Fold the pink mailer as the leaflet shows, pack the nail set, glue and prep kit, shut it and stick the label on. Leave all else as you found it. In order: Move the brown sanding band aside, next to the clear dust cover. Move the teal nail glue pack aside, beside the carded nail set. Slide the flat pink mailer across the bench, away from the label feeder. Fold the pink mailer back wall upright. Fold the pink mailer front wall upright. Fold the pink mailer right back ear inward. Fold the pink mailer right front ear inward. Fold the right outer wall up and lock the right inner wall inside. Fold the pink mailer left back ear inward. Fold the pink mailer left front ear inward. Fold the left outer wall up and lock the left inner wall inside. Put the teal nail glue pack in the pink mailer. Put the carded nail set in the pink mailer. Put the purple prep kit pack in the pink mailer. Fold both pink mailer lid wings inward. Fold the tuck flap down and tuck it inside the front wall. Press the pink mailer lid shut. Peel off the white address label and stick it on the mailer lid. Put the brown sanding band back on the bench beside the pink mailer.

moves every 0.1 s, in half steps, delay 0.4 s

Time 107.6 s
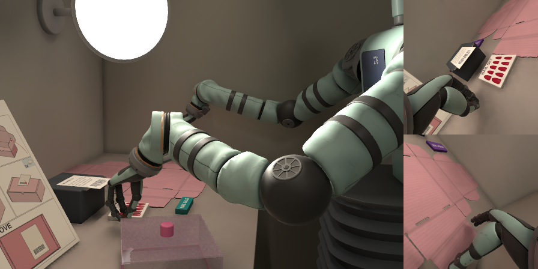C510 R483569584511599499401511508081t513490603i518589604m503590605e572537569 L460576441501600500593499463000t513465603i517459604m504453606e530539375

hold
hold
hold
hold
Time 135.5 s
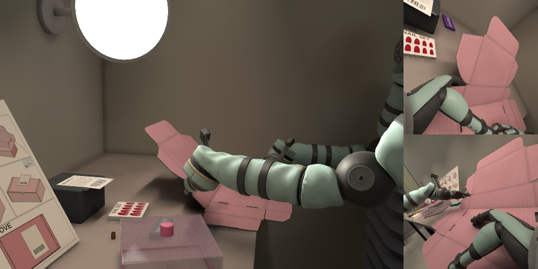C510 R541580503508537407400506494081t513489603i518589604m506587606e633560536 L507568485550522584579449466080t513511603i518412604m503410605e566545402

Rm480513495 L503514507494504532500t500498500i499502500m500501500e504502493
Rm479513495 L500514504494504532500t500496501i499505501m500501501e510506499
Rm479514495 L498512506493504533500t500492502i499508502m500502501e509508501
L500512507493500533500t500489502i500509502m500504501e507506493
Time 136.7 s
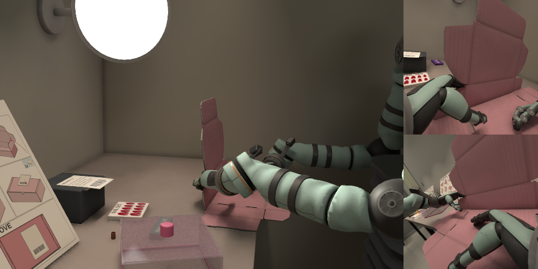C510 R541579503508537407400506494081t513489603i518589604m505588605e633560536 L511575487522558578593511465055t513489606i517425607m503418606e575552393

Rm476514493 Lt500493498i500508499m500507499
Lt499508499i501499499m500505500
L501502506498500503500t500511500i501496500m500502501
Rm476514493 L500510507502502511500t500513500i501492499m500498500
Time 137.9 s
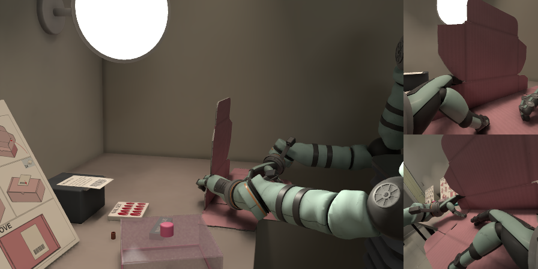C510 R542579503508537408400506494081t513489603i518589604m504591605e633560536 L511578488503557582586540469061t516496604i518421605m503424605e571549388

R515490502498500492500m477511495 Lt491502500i500502501
R535472508495502497500 Lt490502500i500503501
R559476519488506504500m483502496 Lt488502500m500501501
R578488523479506510500m492497499e583502477 Lt486501499
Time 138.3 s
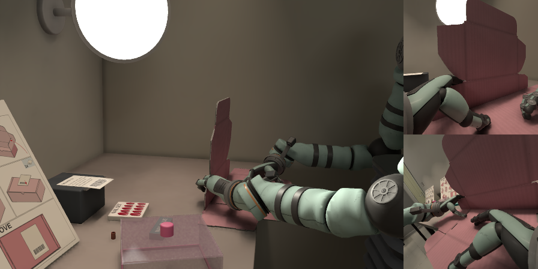C510 R542579503508537408400506494081t513489603i518589604m504592605e633560536 L510578488503558582586540469060t518496604i518423605m504424605e569548387

R586494524476506515500m508490503e584500466 L508512503t491496500m500502500
R591500525475508517500m513488504e582494465 Lt493491500i499505500m500503499
R590506522477506518500m513490503e575490465 Lt494486500i499508500m500504499
R585516519480506516500e562490466
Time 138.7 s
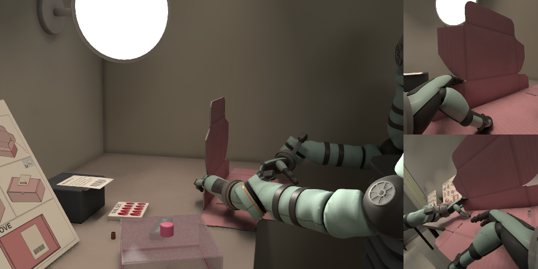C510 R554574505503529404400500497081t513489603i518589604m487603601e647560534 L509578488503558581586539468062t519499605i518424606m504424606e569548387

R575530510487504509500m505498501e548490474 Lt496497500i500503500m500501500
R561548501e529494481 Lt497504500i500500501m500499500
R534566498 Lt498507500i500499500m500498500
R508570498 Lt497508500i500499500
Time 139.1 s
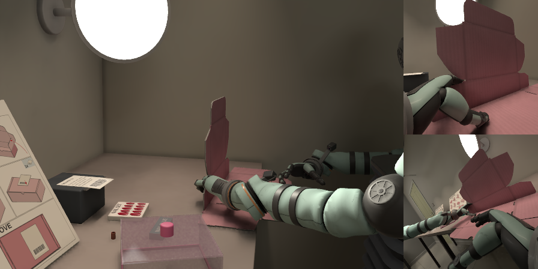C510 R573576510494513401401487504081t513489603i518589604m500590605e663559526 L509579488502558581586540468047t516487605i518427605m504427605e569548387

R479540503 Lt497509500
R457510508 Li500499500m500499500
R449498510 Lt497510500
R454496509
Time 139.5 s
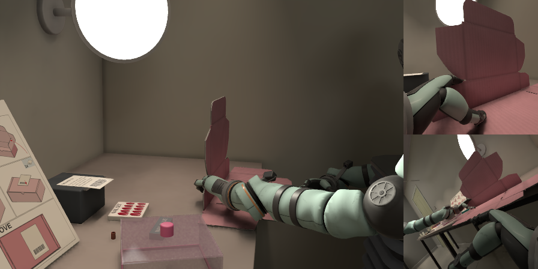C510 R581589510494510401401486505081t513490603i518589604m503590606e664559523 L509579488502558581586541469048t515486605i518425605m504426605e570548388

R473496504
R492496502
hold
Lt497510500
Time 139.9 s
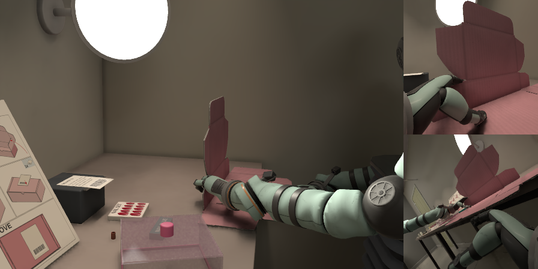C510 R571591512494510401401486504081t513490603i518589604m503590606e655561527 L509579488502558581586541468050t516487605i518424605m504424605e569548388

hold
hold
hold
R500500500
hold
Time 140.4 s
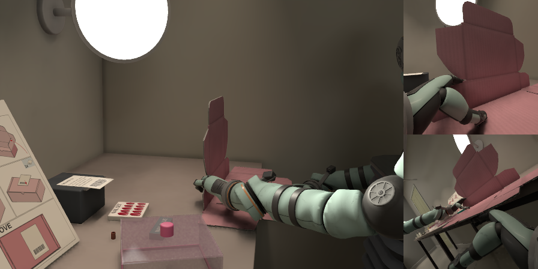C510 R570590512494511401401486504081t513490603i518589604m503590606e654561527 L509579488502558581586541469051t516487605i518423605m504424605e569548388

hold
R503494499502500501500
R506480494512500500500
R509464489521502501500
R507460485527504503500
R501462484534506503500
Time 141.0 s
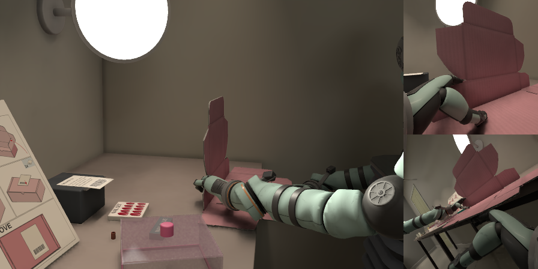C510 R570590512494511401401486504081t513490603i518589604m503590606e655561527 L509579488502558581586540469051t517488605i518423605m504424605e569548387

R494464484535506501500e532488506
R490466482535504501500e525488513
R487466482536504499500e515492507
R485466483537504498500e505498503
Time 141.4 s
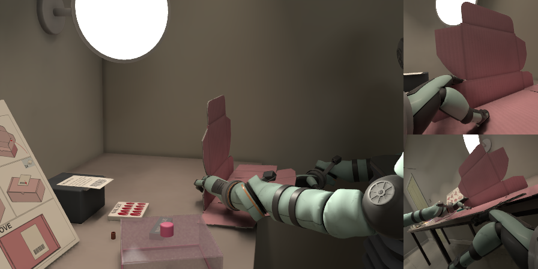C510 R571583510491531405401484504081t513490603i518589604m503590606e663559525 L509579488503558582586540468050t522488605i517424605m504424605e569548387

R481468485535504497500e495502504
R477468488537504495500e484504506
R470468491535504494500
R464470494534502491500m502504498
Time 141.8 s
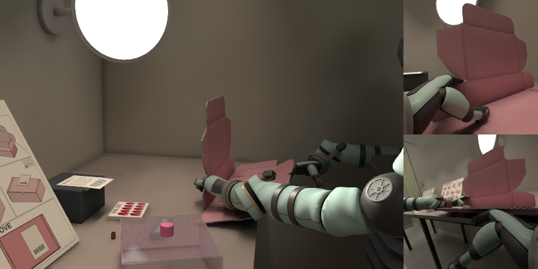C510 R568578507488552416401484504081t513490603i518589604m503590606e666557526 L509579488504558582586539468047t524484604i517425605m504424605e568547387

R456472498533500485500m503506498
R448476503529500481500m503508497
R445488508525498476500m503509497
R449500510521498475500m502506498e404500536
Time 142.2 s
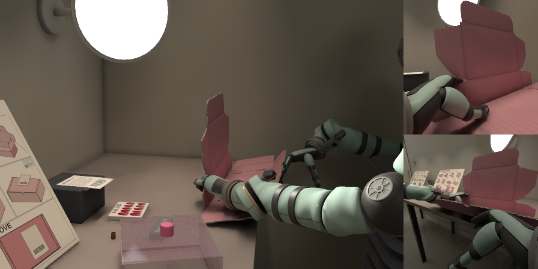C510 R563573505488573432401488505081t513490603i518589604m501584607e664558527 L509578488503556583587540470045t525482604i517423605m504424605e568547387

R460508510515498481500m502506498e427498518
R472516506509498487500
R482524503506498490500m500505499
R487528501504498490500
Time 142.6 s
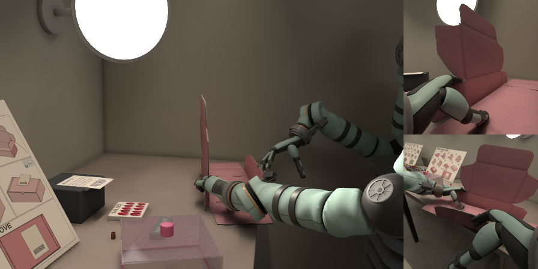C510 R552570507502586450400505504081t513489603i518589604m504588605e641560537 L509579488502558582586540469055t518491605i518422605m504424605e569548387

R494520501
Rm498503500
R500506500
hold
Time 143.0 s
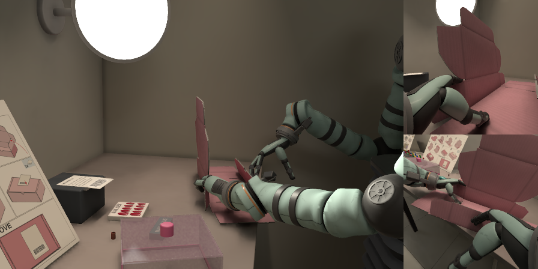C510 R547574508509588454401512504081t513489603i518589604m506591604e634559538 L509579488502558581586541469055t518491605i518421605m504424605e569548388

R500504500499498497500m497504500
R502500501496486502500
R503496502490472508500m497504499
R504492500488466511500
R504490500487466513500m500505499
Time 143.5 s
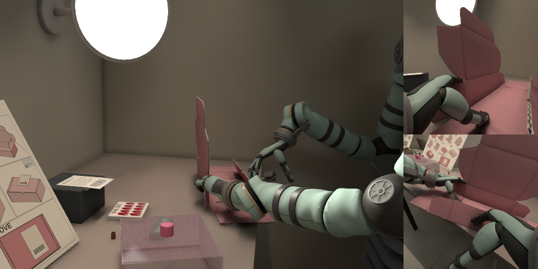C510 R547575508509589454401512503081t513489603i518589604m505589605e634559538 L509579488502558581586541469055t518491605i518421605m504424605e569548388

R502486497488470511500m501505499
R501484491490474508500e486496507
R495484485495484504500
R486486481502494497500m501503499
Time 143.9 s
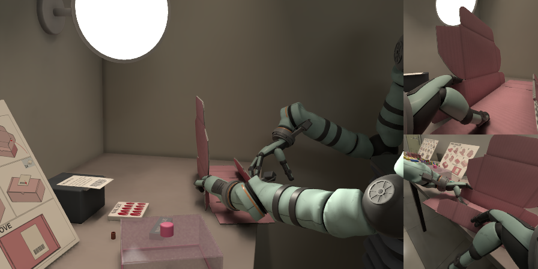C510 R548573508512586451401504484081t513489603i518589604m502589605e634558541 L509579488502558581586540469055t519491605i518421605m504424605e569548388

R475492484511498490500m501503499
R467500488515498488500m501503499
R469510492513498487500
R475520494511500490500m501505499
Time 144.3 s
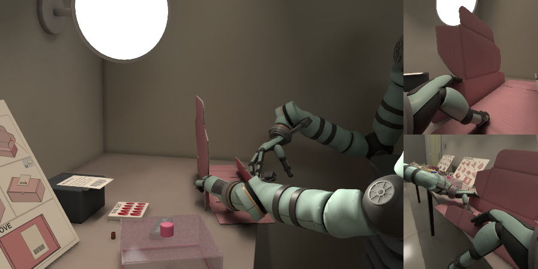C510 R547570505515585450405499469081t513489603i518589604m503591605e630557544 L509579488502558582586541469055t519491605i518421605m504424605e570548388

R482526495507500493500
R488530497505498492500m500508499
R493526496504498493500
Rm497514499
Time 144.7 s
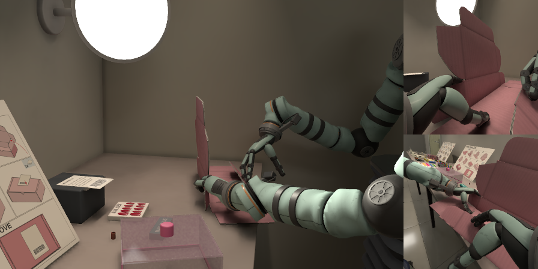C510 R540571504522588458405509469081t513489603i518589604m504587605e620554545 L509579488502558582586541469056t519491605i518421605m504424605e569548388

Rm497515499
R499518497m496517498
Rm495518498 L506508502
R499514497m494519498 L506498502
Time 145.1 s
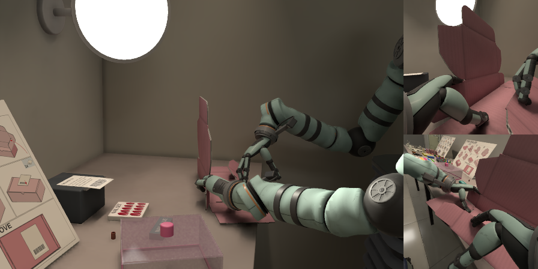C510 R539573504523589460405510469081t513489603i518589604m507583605e618554545 L510579488502558581586541469055t517490605i518421605m504424605e569548388

R499512494501500491500m493521497 L506490502
R502512489501504491500m493522497 L506490499501498498500i500502501
R509512482501508491500m492523496 L508492495501496498500
R514514478502508494500m491522495e510512480 L510496495501496498500t499499500i501504501
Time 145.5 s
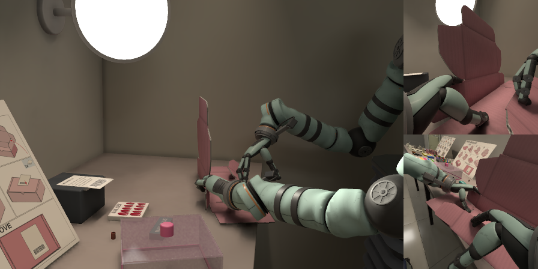C510 R539573504522589460405510469081t513489603i518589604m507583605e618554545 L510578488502558581586540469056t516492605i517421605m504424605e571549388

R514512478502508494500m491518495 L512496493501496498500t499493500i501508501m500502501
R516512479500510493500m493514496 L512496493499496497500t500489500i501511501m500504501
R515512476500510493500m495510497 L510498495498496499500m500504500
R513514475500508493500m496506498 L510500495498496499500t500507500i502503500m500499500
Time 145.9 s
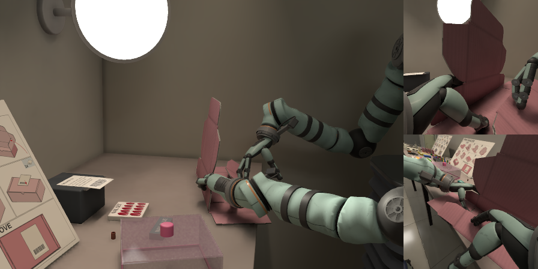C510 R540573501521589459404511475081t513489603i518589604m503593605e620556543 L511577488502558582588539471061t513496605i516420605m504424605e578554390

R512514477500508493500m498502499 L510498495499496497500
R513512475498508492500m500499501 L510500495499496497500t500509499
R515512476498508492500m503496502 L510498495
R515510476500508493500m504494503 L512498496499496497500i501505500
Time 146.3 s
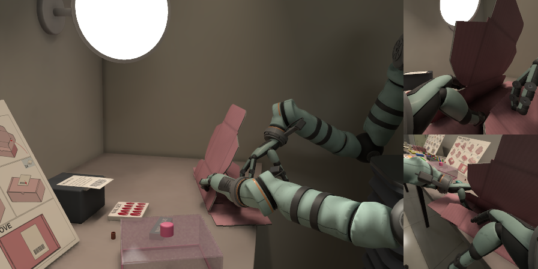C510 R543573497517589458402511483081t513489603i518589604m497602602e624558539 L513577487500558581589537474051t513488605i517424606m503425605e584557392

R515508476499510494500m504493502 L512498496499496497500
R516504479498510496500m503495502 L512498496498496499500i501506500
R515504481499508494500m503497501 L512500496498496499500m500502499
R509504487500504496500m503499500 Li501505500
